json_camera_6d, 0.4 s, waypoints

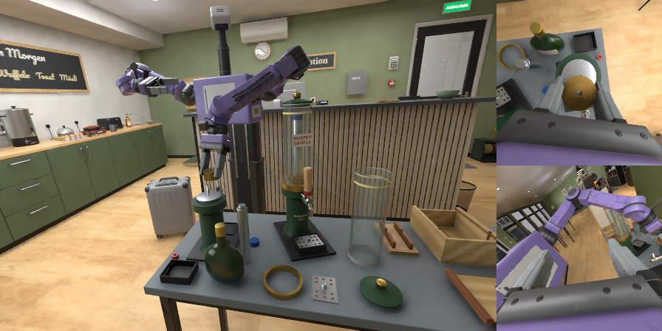R -333 -343 963, 98 6 -18, -18 63 -75, 94. L -121 23 723, -15 99 -7, -85 -10 51, 49. Base. Camera 498, -7 -95 -29
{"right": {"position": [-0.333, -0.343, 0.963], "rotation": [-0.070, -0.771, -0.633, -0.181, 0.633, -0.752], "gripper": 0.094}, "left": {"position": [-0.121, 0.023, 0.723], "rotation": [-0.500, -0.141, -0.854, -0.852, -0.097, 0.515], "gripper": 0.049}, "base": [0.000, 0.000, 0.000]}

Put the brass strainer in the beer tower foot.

{"right": {"position": [-0.333, -0.343, 0.963], "rotation": [-0.070, -0.771, -0.633, -0.182, 0.634, -0.752], "gripper": 0.094}, "left": {"position": [-0.133, 0.036, 0.708], "rotation": [-0.500, -0.140, -0.855, -0.852, -0.096, 0.514], "gripper": 0.039}, "base": [0.000, 0.000, 0.000]}
